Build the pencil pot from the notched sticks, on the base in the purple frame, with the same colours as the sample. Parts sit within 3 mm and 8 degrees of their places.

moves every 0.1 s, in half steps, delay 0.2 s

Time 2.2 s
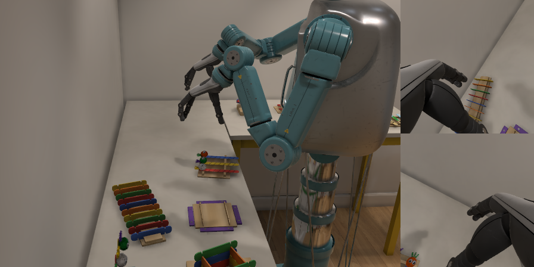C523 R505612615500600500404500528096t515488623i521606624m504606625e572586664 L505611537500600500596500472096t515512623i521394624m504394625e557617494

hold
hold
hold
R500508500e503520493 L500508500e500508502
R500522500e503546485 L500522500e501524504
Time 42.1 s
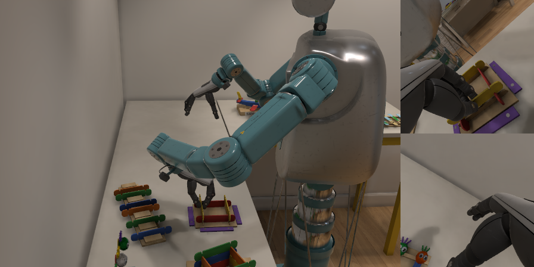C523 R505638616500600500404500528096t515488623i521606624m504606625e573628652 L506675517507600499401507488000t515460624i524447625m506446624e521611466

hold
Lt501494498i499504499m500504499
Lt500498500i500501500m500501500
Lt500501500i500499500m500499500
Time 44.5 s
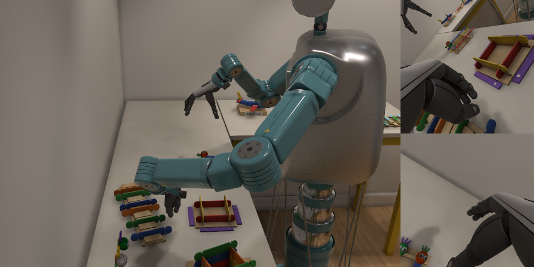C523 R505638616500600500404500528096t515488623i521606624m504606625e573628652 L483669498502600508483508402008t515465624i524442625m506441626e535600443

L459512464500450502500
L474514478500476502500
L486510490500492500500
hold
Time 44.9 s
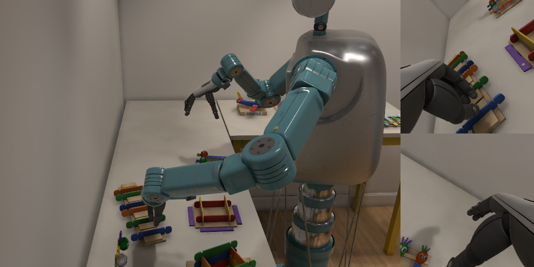C523 R505637615500600500404500528096t515488623i521606624m504606625e573628652 L472670489497600508534509406008t515465624i524442625m506441626e540596438

hold
hold
L500516500
L500528498
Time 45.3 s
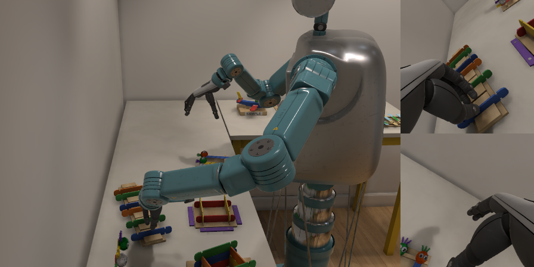C523 R505638616500600500404500528096t515488623i521606624m504606625e573628652 L471671488497600508538509408008t515465624i524442625m506441626e539597439

L500530498
L500522500
L502514500
hold
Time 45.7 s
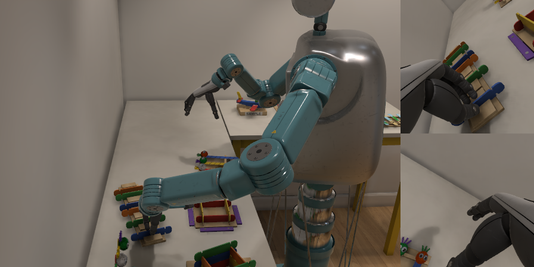C523 R505638616500600500404500528096t515488623i521606624m504606625e573628652 L470676487497600508537509408008t515465624i524442625m506441626e539600440

hold
Lt500499501i500503500m500503500
Lt500496501i500505500m500506500
Lt500496500i500505500
Lt500494500i500506500m500506500
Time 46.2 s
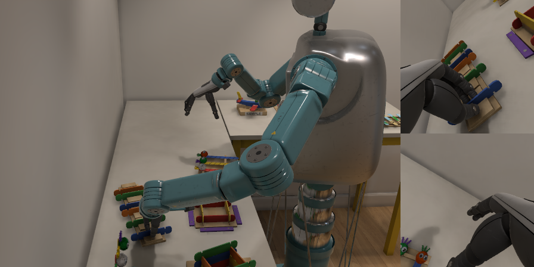C523 R505638616500600500404500528096t515488623i521606624m504606625e573628652 L471677487497600508537509408007t515464624i524443626m506443626e539601441

L498498500t500497499i499501499m500502499
L500488500t500493498i499502499m500503498
L502474502t501489496i498503498m499504497
L512454512500502500500t501489496i499505498m499505497
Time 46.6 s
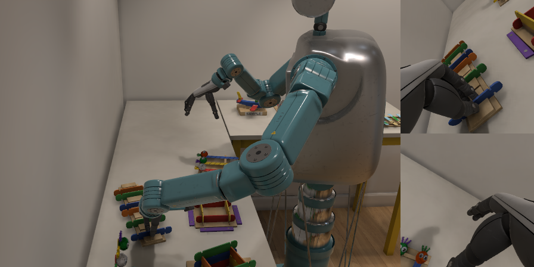C523 R505638616500600500404500528096t515488623i521606624m504606625e573628652 L471677488497600508537509408000t515462625i524447626m507447626e539601441

L527442526500504500500t501489496i499506498m499506497
L548452544500508500500
L567472559500512500500
L577486568500516500500
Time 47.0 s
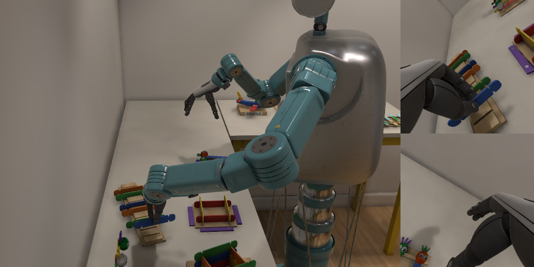C523 R505638616500600500404500528096t515488623i521606624m504606625e573628652 L476666493497600508534508407000t515460624i524446625m506447625e541592436

L577494570500516500500
L577498570500518498500
L577500570500518498500
L577500570500516500500
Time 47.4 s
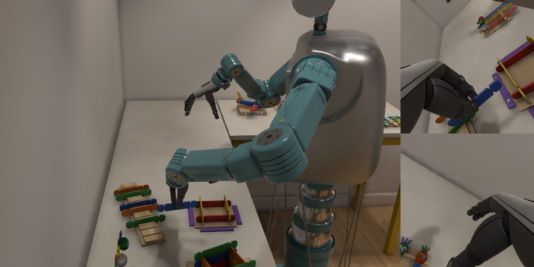C523 R505638616500600500404500528096t515488623i521606624m504606625e573628652 L492664507498600507523508403000t515460624i524447625m506447625e543589434

L577500570502516500500e493514507
L573502566502514498500
L563504560500510500500
L546510541500506500500
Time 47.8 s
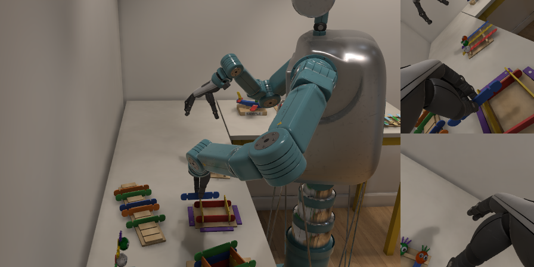C523 R505638616500600500404500528096t515488623i521606624m504606625e573628652 L508665522499600508512508401000t515460624i524447625m506447625e542593436

L526514522
L510512508
hold
hold
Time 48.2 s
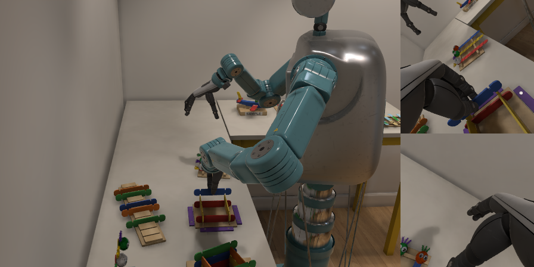C523 R505638615500600500404500528096t515488623i521606624m504606625e573628652 L515667528499600508510508401000t515460624i524447625m506447625e542597438

hold
L498506500495504497500
L498512502493506493500
L500516502493504495500
L500516500
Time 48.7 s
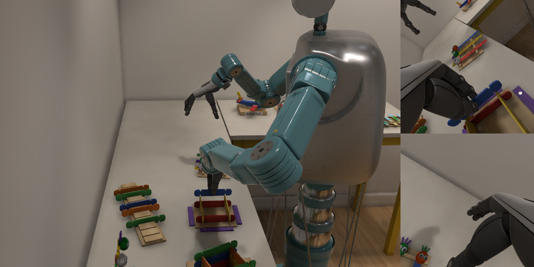C523 R505637615500600500404500528096t515488623i521606624m504606625e573628652 L515668528501600506508506400000t515460624i524447625m506447625e541599439

L500516498
L500514500
L500510500
hold
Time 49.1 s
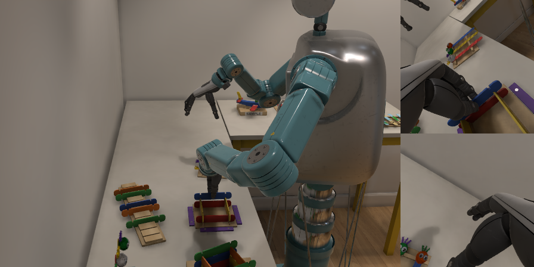C523 R505638616500600500404500528096t515488623i521606624m504606625e573628652 L515671528502600504507503400000t515460624i524447625m506447625e541601440

hold
Lt500492497i499505498m500504498
Lt500497499i500502499m500501499
Lt500501500i500499500m500499500
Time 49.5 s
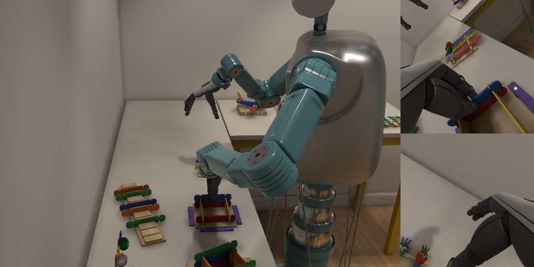C523 R505638616500600500404500528096t515488623i521606624m504606625e573628652 L515672528502600504507503400000t515460624i524447625m506447625e541601440

Lt500501500i500498500m500498500
Lt500502500i500498500m500498500
Lt500502500i500497500m500498500
Lt500503500i500497500m500497500
Lt500502500i500497500m500497500
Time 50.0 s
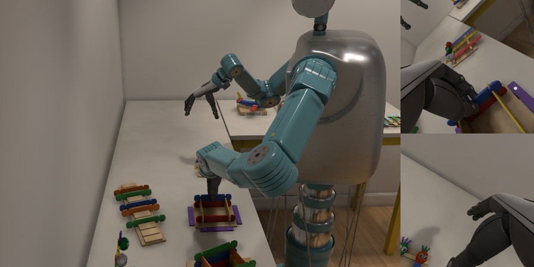C523 R505638616500600500404500528096t515488623i521606624m504606625e573628652 L515672528502600503507503400003t515463624i524445625m506445625e541601440

hold
hold
L500496500
L500484500
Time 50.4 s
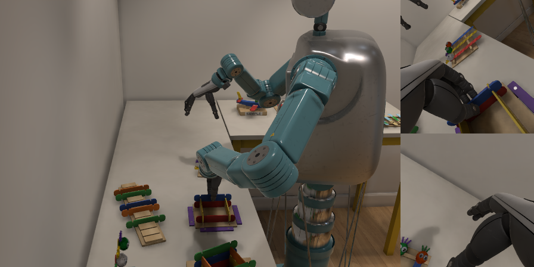C523 R505638616500600500404500528096t515488623i521606624m504606625e573628652 L515672528502600504507503400008t515465624i524441625m506442625e541601440

L494472499
L463468496500496500500
L426472495502492500500
L401486493502486502500
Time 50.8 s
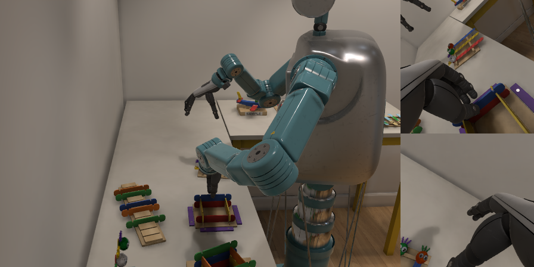C523 R505637616500600500404500528096t515488623i521606624m504606625e573628652 L512667527502600504508503400008t515465624i524441625m506442625e540599440

L391498493502482502500
L387504491503480504500
L385504492503478504500
L385504492503478504500
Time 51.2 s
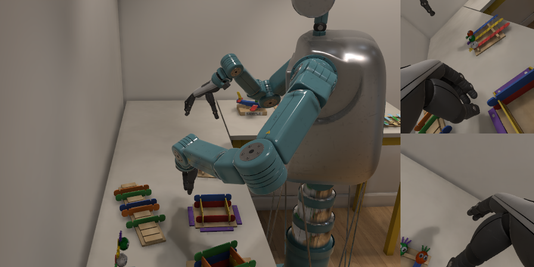C523 R505638616500600500404500528096t515488623i521606624m504606625e573628652 L490666526501600506520506402008t515465624i524441625m506442625e535602445

L387506491503480504500
L393510492503482504500
L403516493501486504500
L432522496500492502500
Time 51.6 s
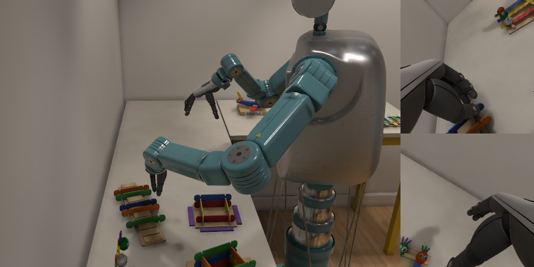C523 R505638616500600500404500528096t515488623i521606624m504606625e573628652 L469667524499600508532508406008t515465624i524441625m506442625e529606451

L461524497500496502500
L484516499
hold
hold
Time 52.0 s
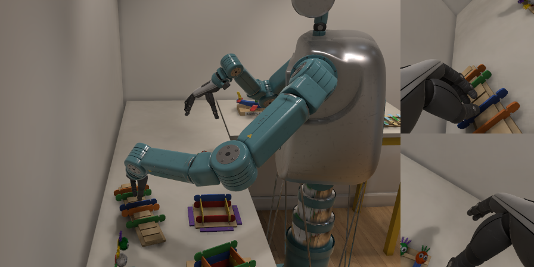C523 R505638616500600500404500528096t515488623i521606624m504606625e573628652 L456671523497600509537509408008t515465624i524441625m506442625e524610460

hold
hold
L502516500
L500530500
L500532500
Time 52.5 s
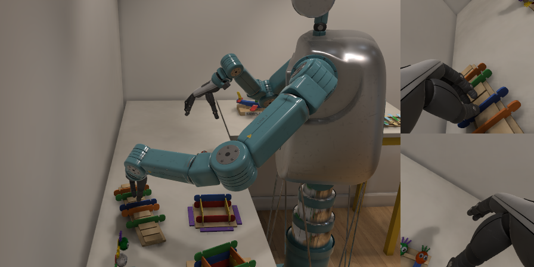C523 R505638616500600500404500528096t515488623i521606624m504606625e573628652 L456671523497600508537509408008t515465624i524441625m506442625e524611461

L500522500
L500512500
hold
hold
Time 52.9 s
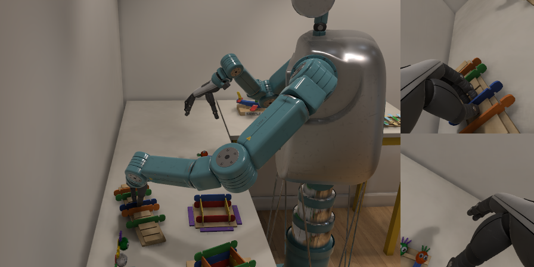C523 R505638616500600500404500528096t515488623i521606624m504606625e573628652 L456677523497600508537509408008t515465624i524441625m506442625e524613463

Lt500497500i500503500m500503500
Lt500494500i500505500m500505500
Li500505500
Lt500495500i499506500m500505500
Lt500498499i499501499m500501499
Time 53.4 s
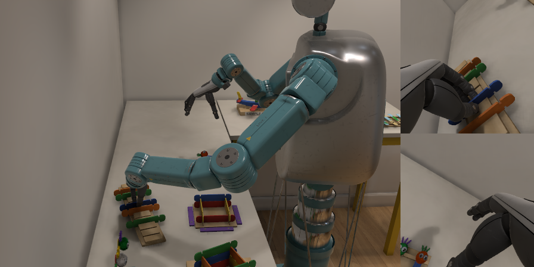C523 R505638616500600500404500528096t515488623i521606624m504606625e573628652 L456677523497600508537509408001t515461625i524445626m506445626e524613463

Lt501494497i499502498m500502498
Lt501489496i499503498m500503498
Li499504498m500504498
L500498500t501491497e497492496
